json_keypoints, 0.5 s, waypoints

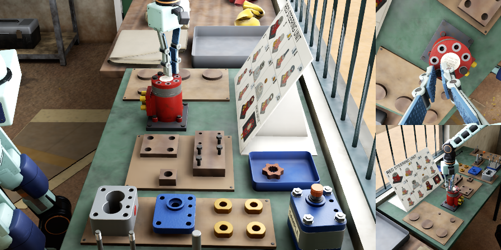R 503 73 968, 0 1 -100, -84 -54 -1, 12. Base. Camera 314 -1095 1527, 16 83 -53, 98 -21 -2
{"arm": {"points": [502.6, 71.2, 1088.1, 516.0, 81.2, 968.2, 489.1, 64.0, 968.0]}, "base": [0.0, 0.0, 0.000]}

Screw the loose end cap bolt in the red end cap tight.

{"arm": {"points": [506.4, 75.3, 1088.1, 515.9, 97.0, 968.2, 495.4, 54.5, 968.1]}, "base": [-0.1, 0.1, 0.000]}
